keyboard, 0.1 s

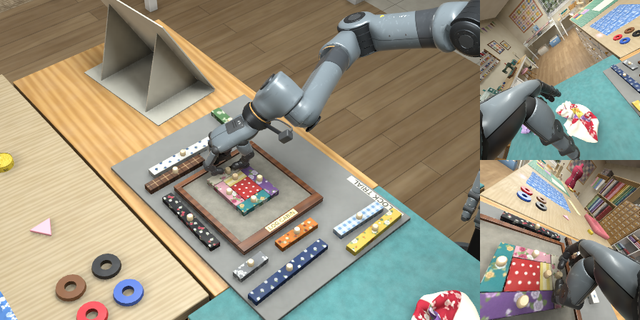R -31 1078 1056, -6 100 -1, -98 -6 -20, 9, tips 17 28 107, 25 63 109, 6 45 65, -13 41 58. L 403 826 753, 0 100 0, 58 0 81, 96, tips 17 13 122, 29 -106 123, 6 -107 125, -18 -107 121. Camera 1114, 0 70 71, 100 0 0

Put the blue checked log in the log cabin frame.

R> z2 middle 0 0 2 ring 0 0 2
